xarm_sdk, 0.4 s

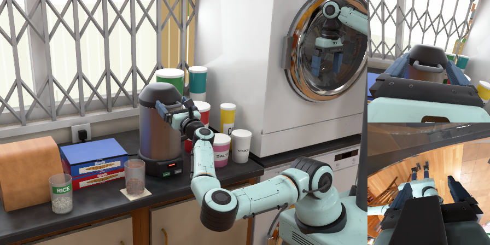R 286 -173 385, 0 0 -100, 0 -100 0, 94. L 446 386 293, 97 0 26, 0 -100 0, 94. Camera -896 1090 813, 81 -46 -36, -48 -88 2
right.set_servo_cartesian([286.1, -173.0, 385.1, 180.0, 0.0, 0.0])
right.set_gripper_position(850)
left.set_servo_cartesian([445.7, 385.7, 292.7, 0.2, -75.1, 179.8])
left.set_gripper_position(848)

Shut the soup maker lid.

right.set_servo_cartesian([285.9, -173.1, 385.0, 180.0, 0.0, 0.0])
left.set_servo_cartesian([387.9, 386.1, 311.8, 0.0, -75.1, 179.9])
left.set_gripper_position(850)
